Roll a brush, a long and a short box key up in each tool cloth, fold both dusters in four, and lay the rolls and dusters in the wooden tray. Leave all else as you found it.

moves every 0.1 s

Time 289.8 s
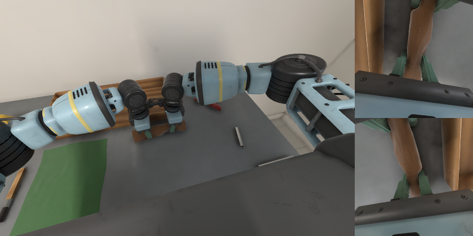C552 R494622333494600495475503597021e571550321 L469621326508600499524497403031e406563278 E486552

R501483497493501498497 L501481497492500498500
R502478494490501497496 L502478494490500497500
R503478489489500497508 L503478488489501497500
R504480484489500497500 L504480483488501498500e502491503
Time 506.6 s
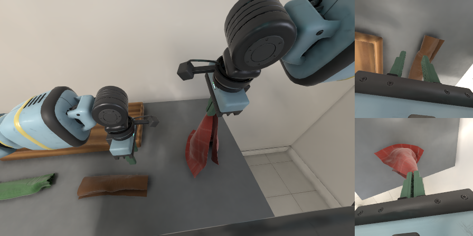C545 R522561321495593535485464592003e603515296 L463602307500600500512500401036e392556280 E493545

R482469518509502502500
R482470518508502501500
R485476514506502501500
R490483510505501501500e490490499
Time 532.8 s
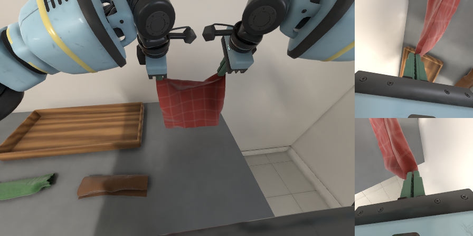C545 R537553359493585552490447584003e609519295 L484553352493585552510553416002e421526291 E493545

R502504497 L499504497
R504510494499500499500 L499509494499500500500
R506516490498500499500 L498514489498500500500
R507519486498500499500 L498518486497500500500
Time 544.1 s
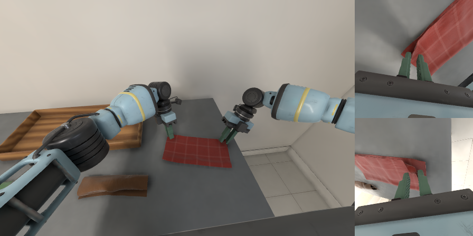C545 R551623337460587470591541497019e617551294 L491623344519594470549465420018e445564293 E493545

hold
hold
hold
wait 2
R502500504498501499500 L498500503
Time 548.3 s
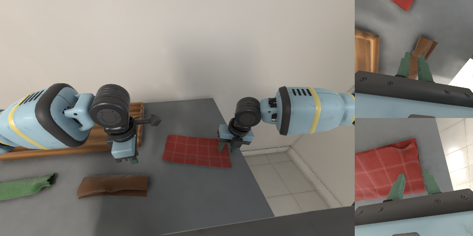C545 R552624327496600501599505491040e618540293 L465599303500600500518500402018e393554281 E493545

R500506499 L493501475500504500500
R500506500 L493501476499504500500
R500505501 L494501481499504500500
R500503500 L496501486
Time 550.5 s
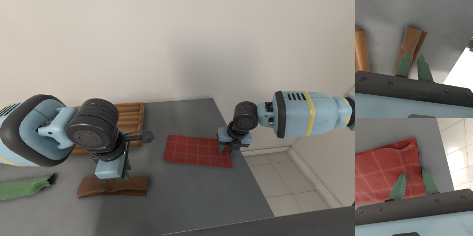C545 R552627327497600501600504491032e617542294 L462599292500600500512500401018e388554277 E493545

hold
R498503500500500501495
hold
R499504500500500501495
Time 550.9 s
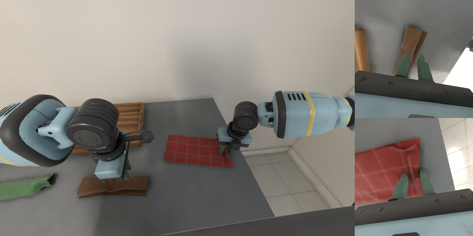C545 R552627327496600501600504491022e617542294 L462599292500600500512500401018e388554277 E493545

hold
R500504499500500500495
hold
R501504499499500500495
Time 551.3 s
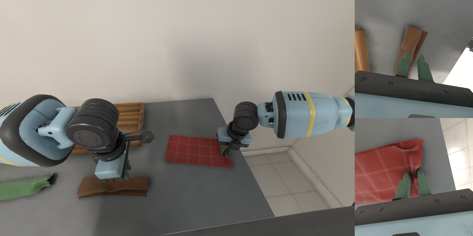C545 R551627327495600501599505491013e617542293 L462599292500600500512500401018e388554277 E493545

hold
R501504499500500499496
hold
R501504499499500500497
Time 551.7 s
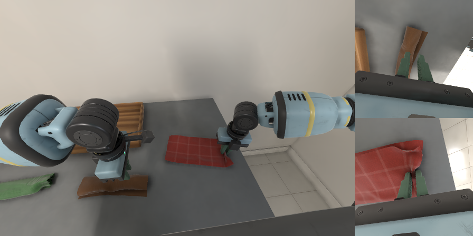C545 R551627327495600501599505491007e617542294 L462599292500600500512500401018e388554277 E493545

hold
R500504499500500500497
hold
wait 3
R501505499499500499505
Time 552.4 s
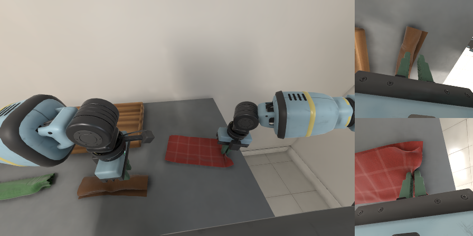C545 R551627327495600501599505491006e617542293 L462599292500600500512500401018e388554277 E493545

hold
R501504499
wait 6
R500505499
hold
hold
R501504499
hold
hold
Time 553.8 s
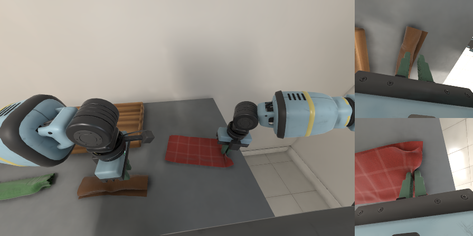C545 R551627327495600501600505491006e617542294 L462599292500600500512500401018e388554277 E493545

R499497500500500500500
R497493500
R494487500
R492481500
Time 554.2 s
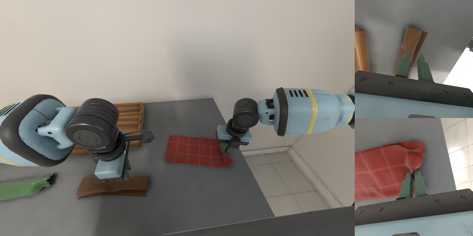C545 R550623327495600501599505491006e617541293 L462599292500600500512500401018e388554277 E493545

R490478501
R489479501
R487481502
R484483502499500499500
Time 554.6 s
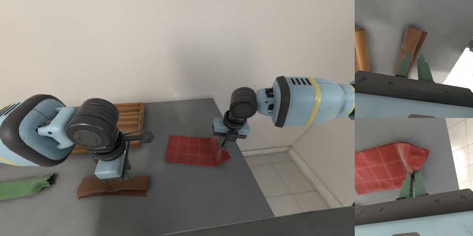C545 R544614327495600500599505491006e614537295 L462599292500600500512500401018e388554277 E493545

R482485502499500498500e482488511
R481486503500500497500
R480488502500500497500
R480490502500500498500
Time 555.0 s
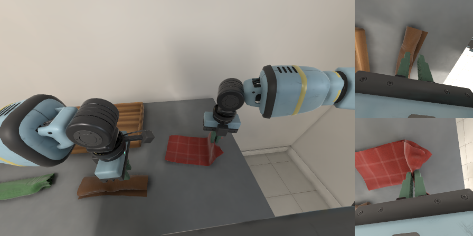C545 R536608328499600500600501491006e606533300 L462599292500600500512500401018e388554277 E493545

R479493503500500497500
R478496503499500495500
R477498503499500494500
R477499503500500494500
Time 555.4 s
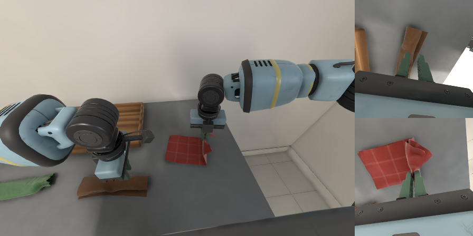C545 R526606329507600499599493491006e594531305 L462599292500600500512500401018e388554277 E493545

R478500502500500494500
R478501502499500494500e467498509
R479504503499500494500e465499508
R479506503500500494500e467500506
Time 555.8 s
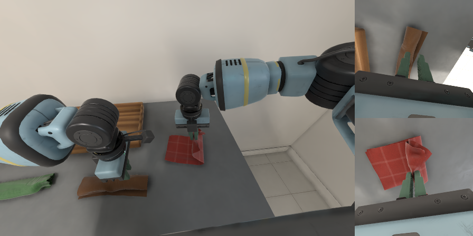C545 R516607331516599498598484491006e580531309 L462599292500600500512500401018e388554277 E493545

R480509502500500494500
R481510502500500493500
R481512503499500492500
R481512503499499493500
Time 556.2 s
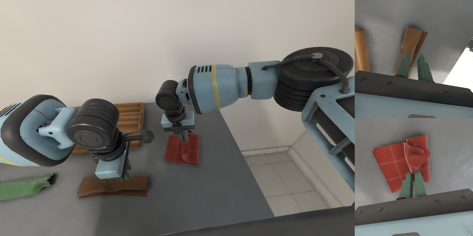C545 R507612332527596497596473491006e564534311 L462600292500600500512500401018e388554277 E493545

R482514502499499493500
R484515502500500492500
R486517502500500492500
R488517502500500492500
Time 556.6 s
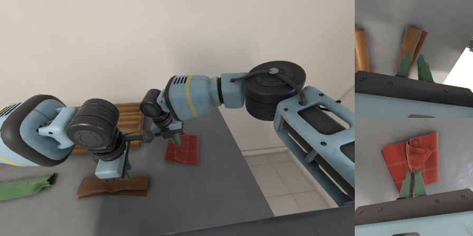C545 R501619332538592496592462492006e550540310 L462600292500600500512500401018e388554277 E493545

R491515501499500493500
R493511501499500495500
hold
R499502500
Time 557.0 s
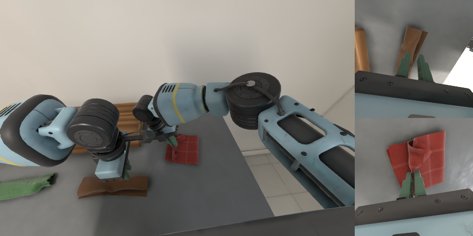C545 R498622333544590496590456492006e541545308 L462600292500600500512500401018e388554277 E493545

hold
R500500500
hold
R500500500500500500534
hold
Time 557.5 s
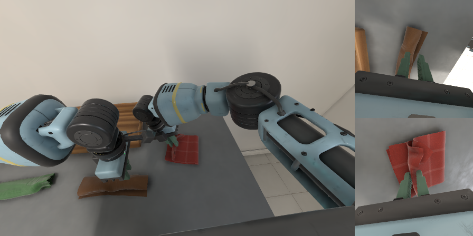C545 R498623333543590496590456492020e541545308 L462600292500600500512500401018e388554277 E493545

hold
hold
hold
hold
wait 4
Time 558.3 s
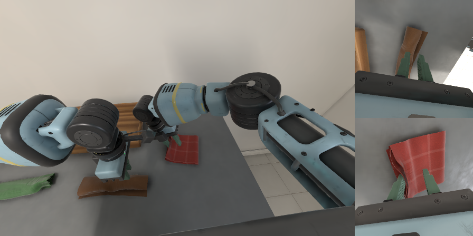C545 R498623333543590496590456492040e541545308 L462600292500600500512500401018e388554277 E493545

R493498501
R486495501501500500500
R483487500501500503500e491491497
R486479500501498506500
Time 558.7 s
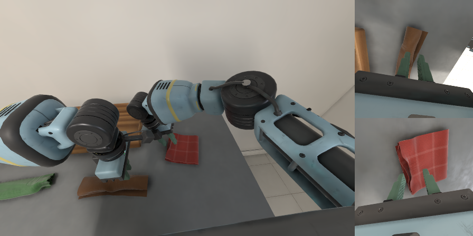C545 R493618333541591497591459492040e538544307 L462600292500600500512500401018e388554277 E493545

R497478498500493508500
R507483495499488508500
R514486494499485507500
R516487492498484507500
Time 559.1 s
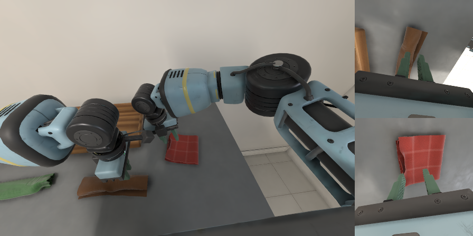C545 R496611331530595502595470510040e548536309 L462600292500600500512500401018e388554277 E493545

R516487491498484507500
R516487491499484507500e535485501
R516487491499483507500e535486499
R516488491498483507500e535490498
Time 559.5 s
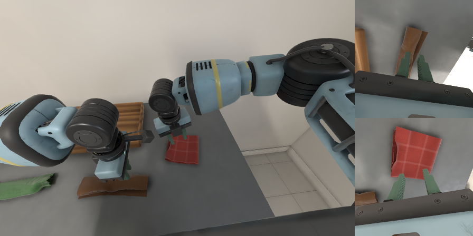C545 R503605327518598507592481535040e564530310 L462599292500600500512500401018e388554277 E493545

R515490491498484506500
R514494490498484504500
R511496490498483503500
R510499489498483501500
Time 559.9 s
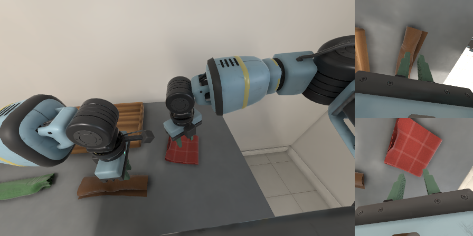C545 R509603322510599507581487558040e576528309 L462599292500600500512500401018e388554277 E493545

R510500489498483501500
R510500489498483501500
R510500489498482501500
R510500488498482501500e515497496
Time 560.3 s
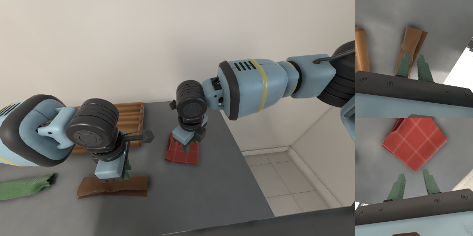C545 R513603317507600507562490578040e583529308 L462599292500600500512500401018e388554277 E493545

R510500488498483501500
R510500489498483501500
R510500489498483501500
R511500489498483501500
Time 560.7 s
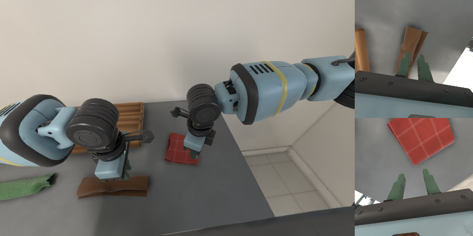C545 R518603312504600505540494592040e590529306 L462599292500600500512500401018e388554277 E493545

R510500488498482501500
R510500488498482501500
R510500489498483501500
R510500489498483500500e512499495
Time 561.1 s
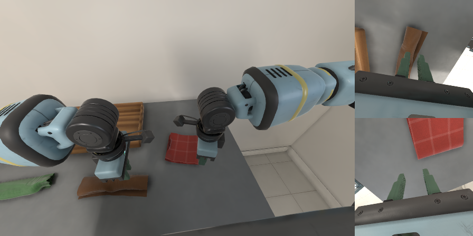C545 R522603307501600503514497599040e596530304 L462599292500600500512500401018e388554277 E493545

R510501488498483500500e512498495
R510500488498483501500
R509500491499486501500
R506499494499490501500
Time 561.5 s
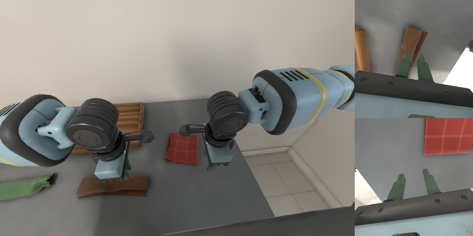C545 R526603303500600501491499600040e601530302 L462599292500600500512500401018e388554277 E493545

R503500496499495500500
hold
hold
hold
B500503500
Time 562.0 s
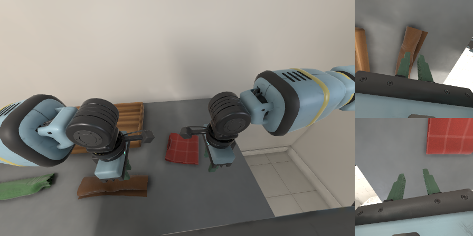C545 R527603302500600500488500599040e602530301 L462599292500600500512500401018e388554277 E493545

B500507500
B500512500
R498500500 B500517500
B500522500
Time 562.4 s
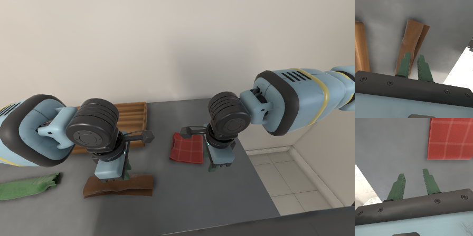C545 R527603302500600500488500599040e603530302 L462599292500600500512500401018e389554277 E493545

B500526500
B500529500
B500532500
B500534499
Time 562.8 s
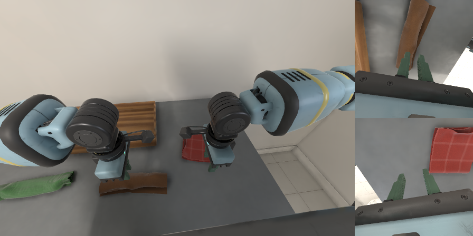C545 R527603302500600500488500599040e604530302 L462599292500600500512500401018e390554277 E493545

B501536499
B501536500
B500536500
B500535500
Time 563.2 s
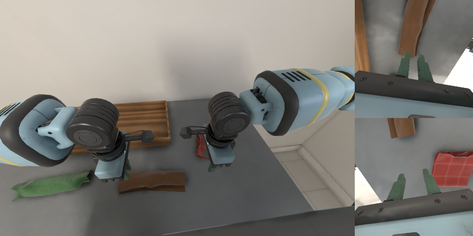C545 R527603302500600500488500599040e604530302 L462599292500600500512500401018e390554277 E493545

B500534500
B500532500
B500529500
B500525500
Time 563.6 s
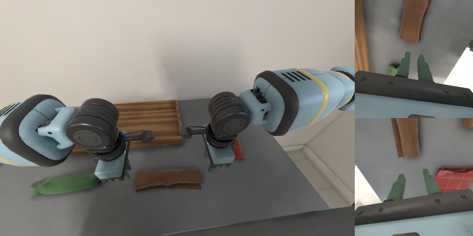C545 R527603302500600500488500599040e604530302 L463599292500600500512500401018e390554277 E493545

B500521500
B500517499
B500513499
B500508500
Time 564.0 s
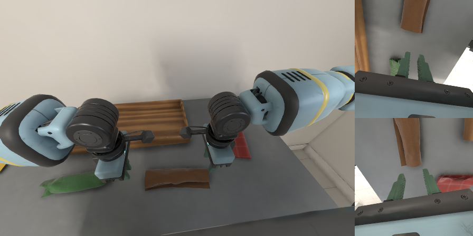C545 R527603302500600500488500599040e603530302 L463599292500600500512500401018e389554277 E493545

hold
hold
R501500500500500500540 L502500500500500500540
R500502500500500500540 L503502501500500500540
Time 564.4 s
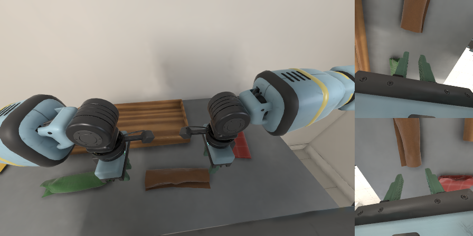C545 R526603302500600500488500599056e602530302 L463599292500600500512500401030e388554277 E493545

R499504499500501500539 L504505502500501500540
R500506498 L508508503500501500540
R501507497500501500500 L511509504500501500536
R501508497500501500500 L512510504500501500500
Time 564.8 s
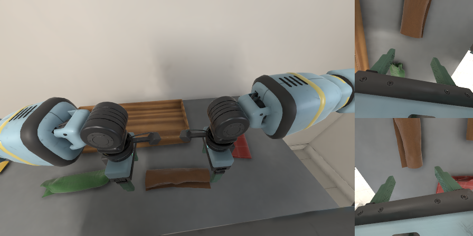C545 R527605301500600500490500599088e602532302 L467603294500600500511500401087e391556279 E493545

R500509497500501500500 L512510504500502500500
R500509498500502500500 L512511504
R500508498 L511511505500501500500
R500508497500501500500 L511511504500502500500
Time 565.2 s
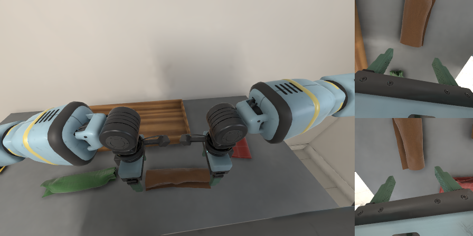C545 R527609300500600500492500600088e601534302 L472608296500600500508500400088e396559282 E493545

R500509498500501500500 L511511504
R500511498 L509512503
R500513498500501500500 L507513502
R500515498 L505515501
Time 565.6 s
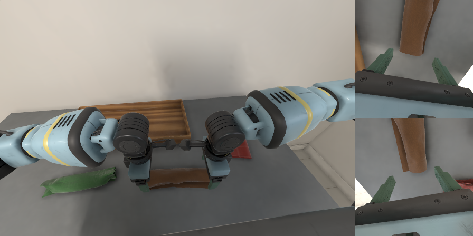C545 R527615299500600500493500600088e601537303 L475613297500600500507500400088e400562283 E493545

R500516499 L503516501
R500516499 L502516501
R500516500e498506502 L501516500
R500516500 L501516500
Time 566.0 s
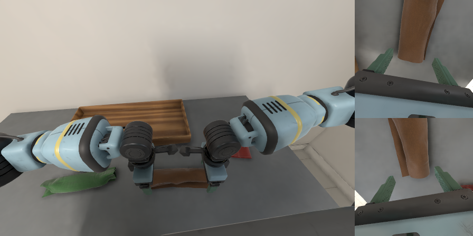C545 R527622299500600500493500600088e600540304 L476621297499600500508500400088e401565283 E493545

R500515500 L500516500
R500512500 L500512500
R500509500 L500509500500501500500
hold
